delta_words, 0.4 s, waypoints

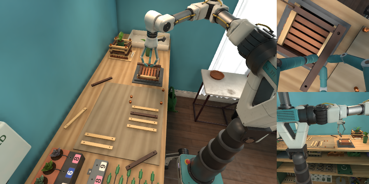R 89 573 825, 0 100 5, -18 5 -98, 18, tips 0 -17 199, 12 9 198, -12 9 199. Base. Camera 721, 2 71 70, 100 -3 0

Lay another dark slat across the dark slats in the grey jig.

R down 11 tipaway 0 close 15t500506499i498497499m502497499 B500500500
